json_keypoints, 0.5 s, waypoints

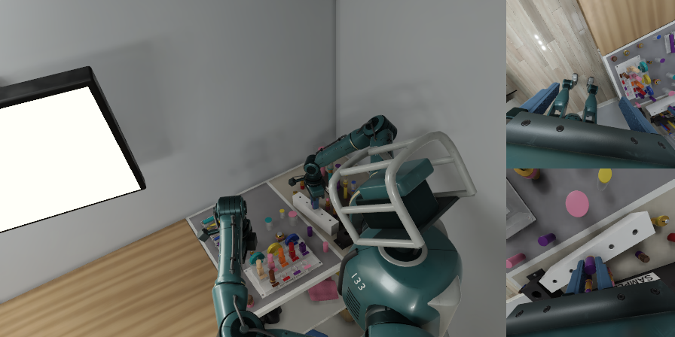R 272 -591 81, 0 -1 -100, 41 -91 1, 18. L 415 -38 385, 0 0 -100, 0 -100 0, 110. Base. Camera 156 614 1253, 22 -75 -62, -98 -18 -13
{"right": {"points": [271.8, -590.6, 201.1, 264.5, -573.7, 81.0, 280.2, -608.9, 81.2]}, "left": {"points": [414.9, -38.2, 505.3, 414.9, -103.3, 385.3, 414.8, 26.7, 385.3]}, "base": [0.0, 0.0, 0.000]}

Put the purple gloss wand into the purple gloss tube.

{"right": {"points": [271.7, -589.6, 230.8, 265.2, -574.6, 110.7, 279.2, -606.0, 110.9]}, "left": {"points": [415.2, -38.3, 504.5, 415.3, -103.3, 384.5, 415.2, 26.7, 384.5]}, "base": [0.4, -0.1, 0.000]}
